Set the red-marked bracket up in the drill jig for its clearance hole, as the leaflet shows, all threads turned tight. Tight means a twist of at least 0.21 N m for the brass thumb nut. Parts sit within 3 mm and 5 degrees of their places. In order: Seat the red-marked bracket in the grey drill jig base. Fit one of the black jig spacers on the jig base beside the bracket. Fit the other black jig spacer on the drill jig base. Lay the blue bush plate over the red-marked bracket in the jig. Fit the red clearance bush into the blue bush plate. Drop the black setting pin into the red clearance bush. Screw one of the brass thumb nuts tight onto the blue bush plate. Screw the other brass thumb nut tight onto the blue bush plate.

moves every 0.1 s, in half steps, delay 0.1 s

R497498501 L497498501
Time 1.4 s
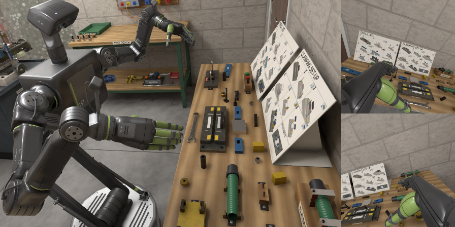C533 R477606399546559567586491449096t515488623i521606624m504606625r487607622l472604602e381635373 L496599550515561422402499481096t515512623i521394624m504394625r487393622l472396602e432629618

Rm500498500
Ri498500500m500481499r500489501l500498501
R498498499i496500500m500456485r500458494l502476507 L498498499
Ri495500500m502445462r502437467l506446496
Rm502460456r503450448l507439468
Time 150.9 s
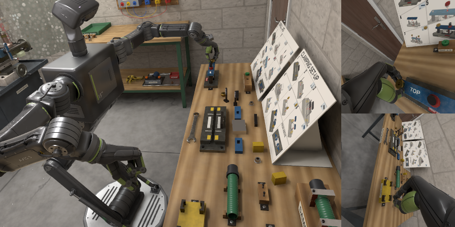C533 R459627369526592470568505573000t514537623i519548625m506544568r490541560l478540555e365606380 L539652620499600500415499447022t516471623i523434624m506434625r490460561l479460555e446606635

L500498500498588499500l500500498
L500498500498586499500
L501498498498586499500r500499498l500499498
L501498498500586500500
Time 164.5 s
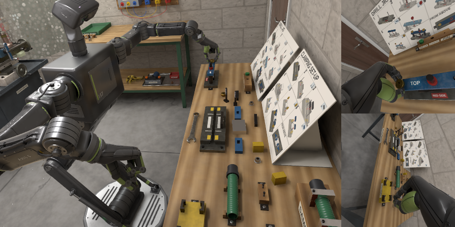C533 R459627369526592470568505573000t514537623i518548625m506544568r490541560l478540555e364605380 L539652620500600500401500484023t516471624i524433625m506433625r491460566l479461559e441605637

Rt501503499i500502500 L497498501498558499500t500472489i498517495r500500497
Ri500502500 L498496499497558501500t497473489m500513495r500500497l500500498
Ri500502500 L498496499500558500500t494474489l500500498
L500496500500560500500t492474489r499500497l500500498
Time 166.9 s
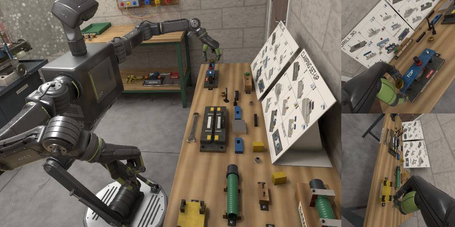C533 R459627369526592470568505573000t514537623i519548625m506544568r490541560l478540555e364605380 L539652621499600499409499542043t520487625i524428625m507429625r490460564l478461559e444605636

L499496497500416500500t497495500
L500498500500412500500
Rt501503499 L500498500501430498500t499494500i500504500m500505500
L498498499501466498500
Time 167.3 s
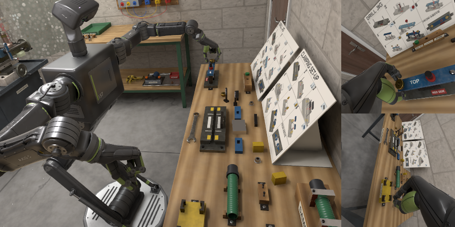C533 R459627369526592470568505573000t514537623i519548625m506544568r490541560l478540555e364606380 L539652620500600499402499481036t515479625i524428625m507429625r490460566l478461560e441605637

L496498500t500494500i500504500m500505500
L496498500499504502500t500495499i500504500m500500499
Li500504500
L497498501500504500500t500493498i499503499m499506498
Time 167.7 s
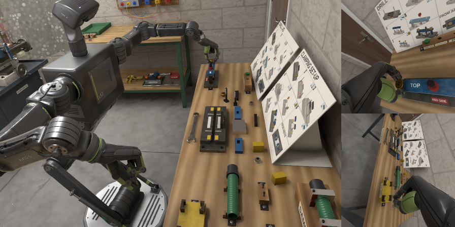C533 R459627369526592470568505573000t514537623i519548625m506544568r490541560l478540555e364606380 L539652620500600499405500468026t515472624i524432626m507431626r490460566l478461560e442605636

L497498501500516500500t501483495i498508498m499512497r500500497l501500498
L497498501500536500500t502479493i498510497m499513496
L498498503498552499500t502477492i499512496m500513495r500500497l501500497
L498498503498558499500t501476491i499513496m500513495r500500497
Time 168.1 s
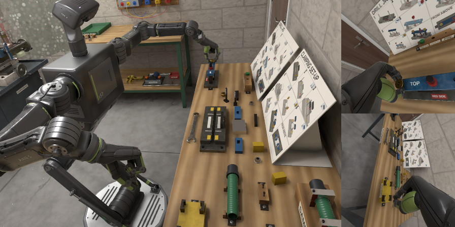C533 R459627369526592470568505573000t514537623i519548625m506544568r490541560l478540555e364606380 L539652620500600500402500481022t516470624i523433625m506433625r490460564l479461558e441605637

Ri500503500 L499498502500558500500t499474490i498514496m500514495r500500497l501500498
Ri500503500 L500496500500558500500t497473489i498515495r500500497l500500498
L499496497500558500500t495473489i498516495r500500497l500500498
Ri500502500 L499496497500560500500t493473489l500500498
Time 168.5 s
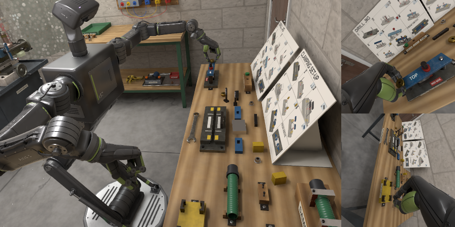C533 R459627369526592469568505573000t514537623i519548625m506544568r490541560l478540555e364606380 L539652621500600499404500528020t522469624i523432625m505436625r490460560l479461555e442605636

L499496497498562499500t491474489r500499497l500499498
L499496494498560499500t488474489i498518495m501509496l500499498
L497496493500562500500t485474489m501507497l500499498
Re500502500 L497496489500562500500e556496471
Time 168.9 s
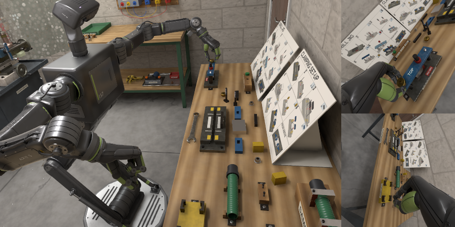C533 R459627370526592469568505573000t514537623i519548625m506544568r490541560l478540555e365606380 L539652622500600499421501561019t521468624i523430625m505440624r490459557l479460553e448606634

L494496487499552502500t502477491i499523493m500506498r499499499l500499499
L489494491501528503500t511486496i500516496m500505498
Lt510498502i500509498m500503499r500498499l500499499
Lt510504504i499505499m500502500
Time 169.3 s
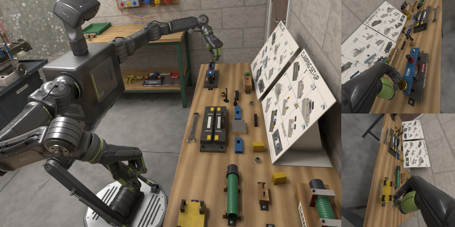C533 R459627369526592470568505573000t514537623i519548625m506544568r490541560l478540555e364606380 L541652620501600499445501584000t506450617i523439624m506443623r490458556l478459551e457605630

Lt510506504i499504499m500502500
L485502502t509508504i499504499m500502499
Lt509514506i500500499m500498500r500501502l501502502
L485502502502498504500t507523506i501494500m500491500r500502507l500501504
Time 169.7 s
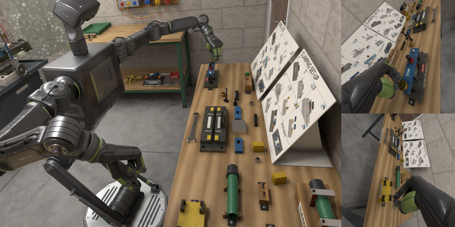C533 R459627369526592469568505573000t514537623i519548625m506544568r490541560l478540555e364606380 L541652620501600499446502584000t506450618i523438625m506441625r490457556l478458551e457605630

Lt507527507i501490501m500488501r500503507l501502508
L483504504502496504500t509530507r500501507
L486506503502494504500t513528505r500500504
L492510502501478503500t515523503r500500502l500500502
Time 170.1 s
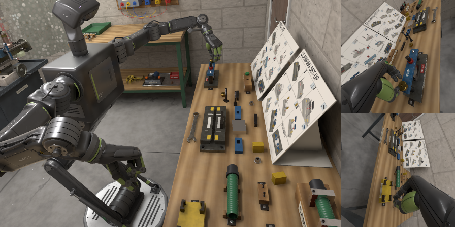C533 R459627369526592470568505573000t514537623i519548625m506544568r490541560l478540555e364606380 L540651620501600499445501583023t506467622i524429626m506430625r490460563l479461558e456605630

L498504499501442503500t506505501r500500501
L498500499502416501500t499495500
L497496498501412498500t496492500
L497494498501420498500t497492500i500506500m500505500
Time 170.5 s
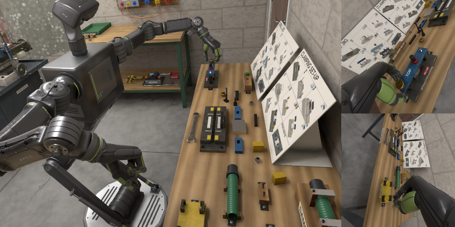C533 R459627369526592470568505573000t514537623i519548625m506544568r490541560l478540555e365606380 L539653621499600500418499557041t518484625i524428626m506428626r490460566l479461560e447605635

L498496499498450499500t499493500m500506500
L501498498498482499500t500494500i500507500m500506500
L500500500500500500500t500494499m500504499
L500500500500506500500i499503499
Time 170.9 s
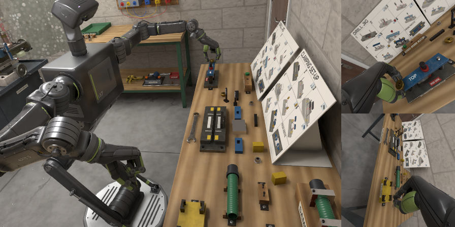C533 R459627369526592470568505573000t514537623i519548625m506544568r490541560l478540555e365606380 L539652620500600499403500523027t515475625i524434626m506433626r490460566l479461560e441605637

L499498502500506500500t501485496i499507498m500507497r500500498l500500498
L497498501500508500500t502475491i498512495m500512495r500500497
L499498502500526500500t502469488i498515495m499514494l501500497
L500498500500550500500t502471489m499515494r500500497
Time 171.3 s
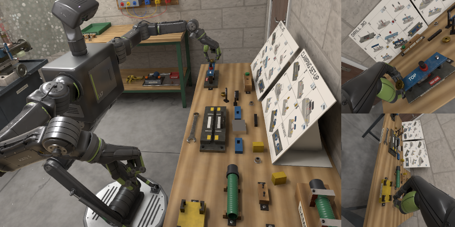C533 R459627369526592470568505573000t514537623i519548625m506544568r490541560l478540555e365606380 L539652620500600499404500530021t517472624i524436625m506435625r490460563l479461558e442605636

L500496500500564500500t500471489i497515495r500500497l501499498
L500496500499566502500t498472489i497516495l500500498
L499496497500566500500t496473490i498516495m501512495r500500497l500500498
L498496496498564499500t493477491i499515495m501509496l500500498
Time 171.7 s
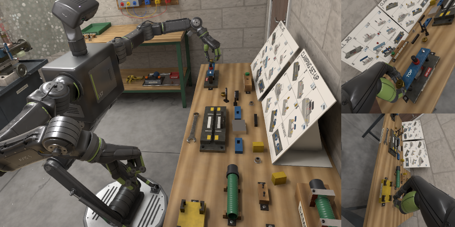C533 R459627369526592469568505573000t514537623i519548625m506544568r490541560l478540555e365606380 L539652621499600500423500564020t522471624i523435625m505437624r491460561l479460555e449605634

L496496495500542500500t489480493i499512496m501506497r500499497l500499498
L494496494500516500500t486483495i499511497m501504499l500499498
L497496498501504498500t486485495i498508497r499499498l500499498
Lt488486495i499506498m501506498r499499499
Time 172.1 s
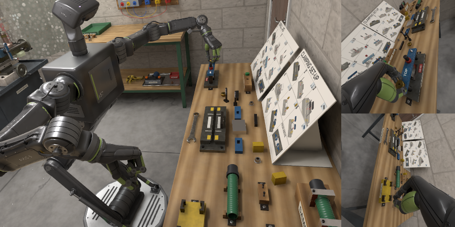C533 R459627369526592470568505573000t514537623i519548625m506544568r490541560l478540555e365606380 L539652620499600499446500584019t522471624i524438625m505436625r491459558l479459553e456606630

Lt492489497i499504499m501505498
L501498503502502501500t497496499i500501500m500502499
L501498503502504501500t501500500i500499500m500499500r501501501l500500501
L502498501500504500500t500503500i500497500m500497500
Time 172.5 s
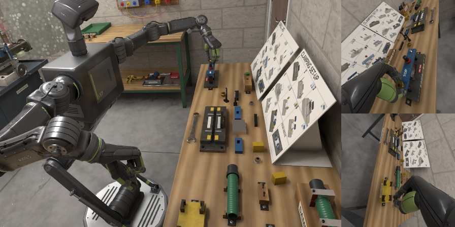C533 R459627369526592470568505573000t514537623i519548625m506544568r490541560l478540555e364606380 L539652620499600499447500585021t521472624i524437625m506435625r490458557l478459552e457606630

L500498500500504500500t499505500i500495500m500495500
L499498502500504500500t496505500i500493500m500494500r500500503l500500502
L499498502501504498500t494503500i500495500m500497500r499501504
Lt495501500l501502503
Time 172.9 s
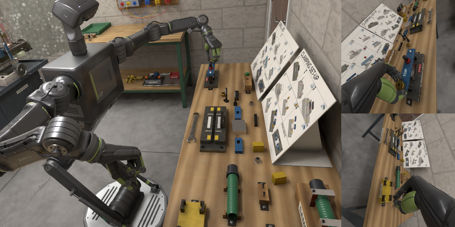C533 R459627369526592469568505573000t514537623i519548625m506544568r490541560l478540555e365606380 L539652620499600499449500586032t519478624i524431625m506429625r491460559l478459553e458606629

Lr500500505l501502503
Lt499499500l500500503
Lr500499503l500500503
L498494499
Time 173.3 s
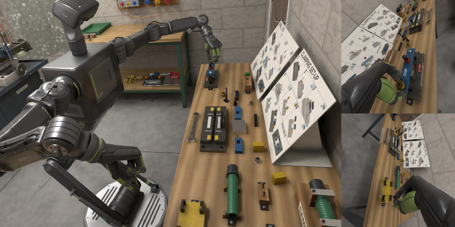C533 R459627369526592470568505573000t514537623i519548625m506544568r490541560l478540555e365606380 L539652620500600500450500587034t516478624i524430625m506429625r491460564l479461557e458606629

L498476499499500497500r500500501
L497456498497498493500r500500501l500500501
L497442486495492485500
L496440469493486477500t499504500i500496500m501496500
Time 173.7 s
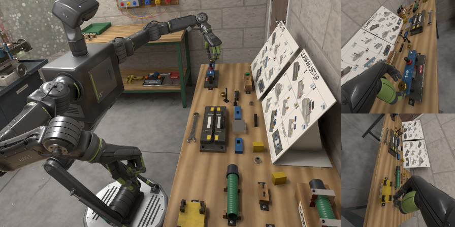C533 R459627369526592470568505573000t514537623i519548625m506544568r490541560l478540555e365606380 L539648620502600499449502586033t516477624i524430625m506429625r490460566l479461559e456605630

L497462448494478475500
L499488433495472478500m500497500
L499504426498468480500t500501500
L501510423498466480500
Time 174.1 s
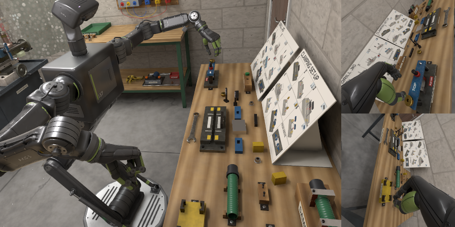C533 R459627369526592469568505573000t514537623i519548625m506544568r490541560l478540555e365606380 L540640610519598497438514577040t515481624i524426625m507426625r490460566l478461559e445605636

L501512420499466483500e480504509
L502512418500466486500
L503510417499466490500
L505510418499464497500
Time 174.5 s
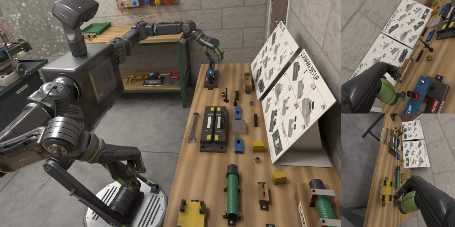C533 R459627369526592470568505573000t514537623i519548625m506544568r490541560l478540555e365607380 L541642593531595504423523559040t515481624i524426625m506426625r490460566l478460559e440605637

L507512422498462503500
L510512428497464508500e570504468
Re497494501 L509512430495464511500e577498461
L508512432493464512500e577500456
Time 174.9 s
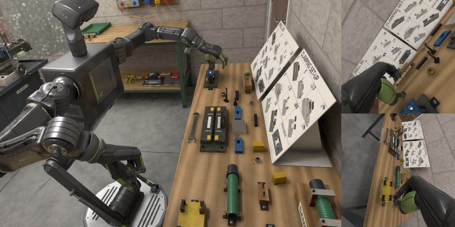C533 R459627369526592470568505573000t514537623i519548625m506544568r490541560l478540555e365606380 L542645576528595511410522537040t515481624i524426625m506426625r490460566l478460559e452606632

L507514433491464514500e577502449
L506518435490466515500
Ri500502500 L506532442489470514500
L505552454488476516500
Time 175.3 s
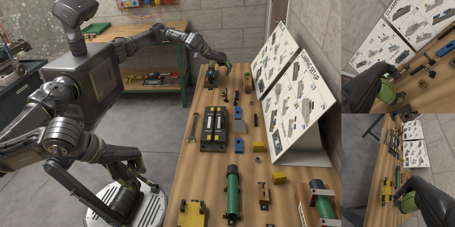C533 R459627369526592469568505573000t514537623i519548625m506544568r490541560l478540555e365607380 L544649561515598510402514511040t515481624i524426625m506426625r490460566l478460559e468606622

L503562473488484516500
L502562489490492512500
L498548499492498509500
L499528502494500506500
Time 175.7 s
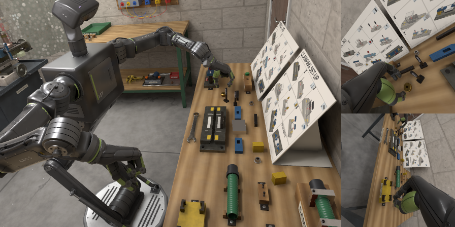C533 R459627369526592470568505573000t514537623i519548625m506544568r490541560l478540555e365607380 L545662553503600503400503497040t515481624i524426625m506426625r490460566l478460559e475610615

L499512502
L499504502
L499500502
hold
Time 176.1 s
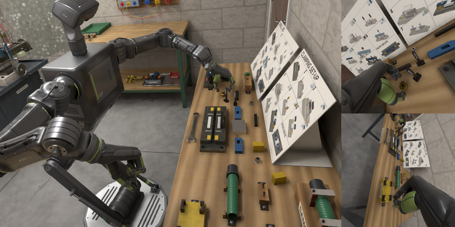C533 R459627369526592470568505573000t514537623i519548625m506544568r490541560l478540555e365607380 L545666553500600500400500497040t515481624i524426625m506426625r490460566l478460559e475611615

hold
hold
hold
L498498503
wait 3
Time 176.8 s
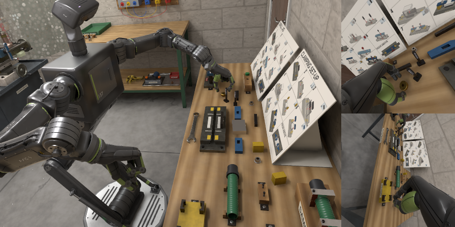C533 R459627369526592470568505573000t514537623i519548625m506544568r490541560l478540555e365607380 L545666553500600500400500497040t515481624i524426625m506426625r490460566l478460559e475611615

L501510503498500499500
Rt501503499 L501522503t500495500i500504500m500505500
L501524503
L499520502t500495500i500504500m500505500
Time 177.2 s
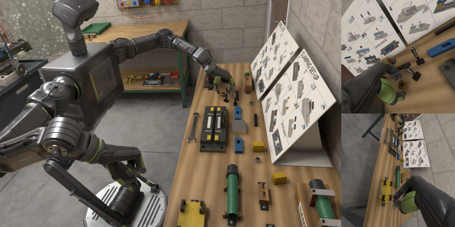C533 R459627369526592470568505573000t514537623i519548625m506544568r490541560l478540555e365607380 L545670554500600500400500497036t515479624i524428625m506428626r490460566l478460559e474612615

L499510502t500496500i500504500m500505500
Lt500496500i500504500m500505500
Lt500496500i500504500m500505500
L497500501t500496500i500504500m500506500
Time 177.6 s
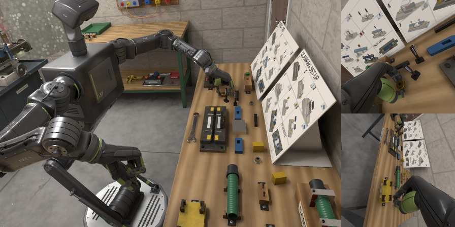C533 R459627369526592470568505573000t514537623i519548625m506544568r490541560l478540555e365607380 L545672554501600500400501497026t515474624i524432625m506434626r490460566l478460559e474613615

Lt500499499i499500500m500501499
Lt501491498i499503499m500504498r500500499l501500499
Lt501482495i499506498m500507496r500500497l501500497
Lt502478493i499509497m500510496
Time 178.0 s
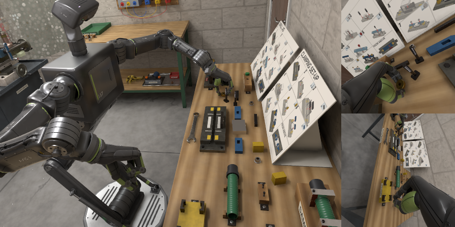C533 R459627369526592470568505573000t514537623i519548625m506544568r490541560l478540555e365607380 L545672554501600500400501497023t515473624i523434625m506436625r490460566l479460559e474613615

Lr500500497
Li499510497m500510496r500500497l500500498
L499494502t501480494l500500498
L496474510500496500500r500500497l500500498
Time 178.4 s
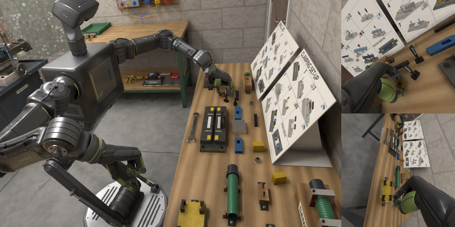C533 R459627369526592470568505573000t514537623i519548625m506544568r490541560l478540555e365607380 L545672554501600500400501497021t516471624i524434625m506436625r490460562l479460556e475613615

L493452519500488500500r500500497l500499498
L485442535498478499500
L480438551500468500500r500499497l500499498
L476438561500462500500e478476524
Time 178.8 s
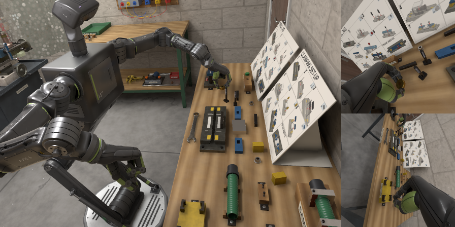C533 R459627369526592470568505573000t514537623i519548625m506544568r490541560l478540555e365607380 L543662559501600499401501485022t515471624i524434625m507436625r491460559l479459553e472611618

L476440561500462500500e479474522
L475442562502462501500r499499499l500499499
L476444561501464503500
L476446561499464502500
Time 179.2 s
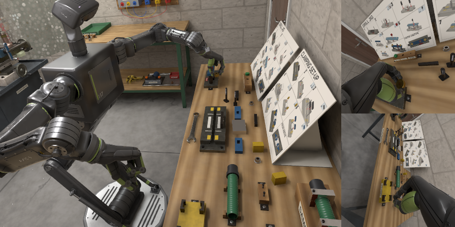C533 R459627369526592470568505573000t514537623i519548625m506544568r490541560l478540555e365607380 L537648574501600500411500455022t515471624i524434625m507436625r490458556l478458551e466606623

L475454558500464500500r500498499
L480480551502468501500
L484508540502474501500
L490522524500484500500
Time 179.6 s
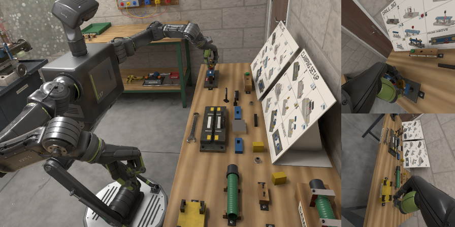C533 R459627369526592470568505573000t514537623i519548625m506544568r490541560l478540555e365607380 L533643584500600500423500437022t515471624i524434625m507436625r490457556l478458551e463605626

L495522508
L499512502
L500504500
hold
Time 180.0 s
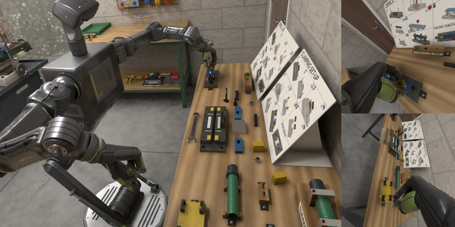C533 R459627369526592470568505573000t514537623i519548625m506544568r490541560l478540555e365607380 L532647586500600499426500433022t515471624i524434625m507436625r490457556l478458551e462606627

hold
hold
L497506501
L497512501
L497512501
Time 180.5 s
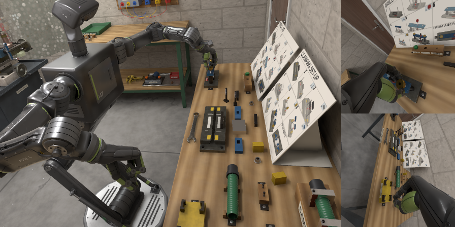C533 R459627369526592470568505573000t514537623i519548625m506544568r490541560l478540555e365607380 L532649586500600500426500433022t515471624i524434625m507436625r490457556l478458551e462606627

L497508501
L497506501
hold
hold
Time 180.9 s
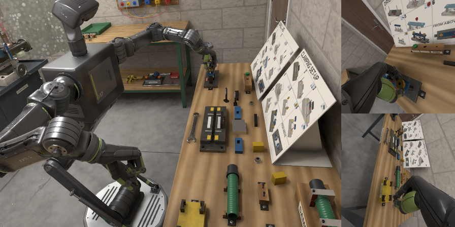C533 R459627369526592470568505573000t514537623i519548625m506544568r490541560l478540555e365607380 L532650586501600500426500433021t515471624i524434625m507436625r490457556l478458551e462606627

L500502500
L502502501500508500500t501482495i498509498m499510497
Ri500502500 L500502500500546500500t501483495i498508498m499509497
L500500500500586500500
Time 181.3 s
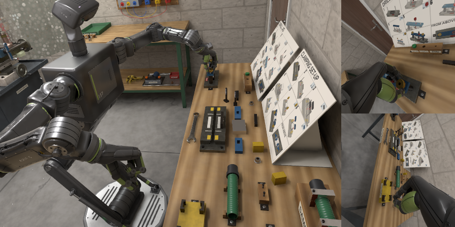C533 R459627369526592470568505573000t514538623i519548625m506544568r490541560l478540555e365607380 L532651586500600500421500438022t515472624i524434625m506436625r490457556l478458551e461606627

L500500500497602501500t501485495i499507498m500508497
L498500499497602501500t501486496i499506498m500507497
L498500499498594499500
L498498499498588499500t501484495i499508498m500509497
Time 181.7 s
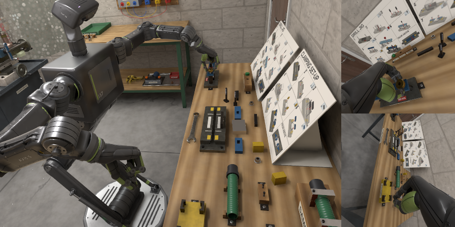C533 R459627369526592469568505573000t514537623i519548625m506544568r490541560l478540555e365607380 L533651586500600499401500515022t515471624i524434625m506435625r490457556l478458551e447605635

L498498499500586500500t502479493i499511497m500511496
L498500499500584500500
L499498497497584501500t502480494
L497498498497588501500t501490497i499505499m500505498
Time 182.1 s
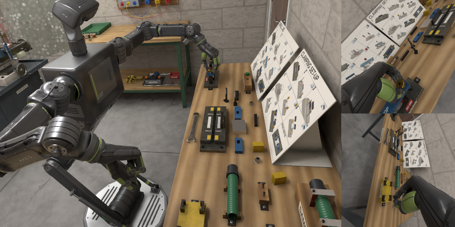C533 R459627369526592470568505573000t514537623i519548625m506544568r490541560l478540555e365607380 L533651586500600500423500564021t515471624i524434625m506436625r490457556l478458551e447605635

L497500498500596500500t500501500i500499500m500499500
L497498498500564500500t500502500i500497500m500497500e543500480
L497498498500486500500t500502500i500497500
L497498501501426498500i500498500
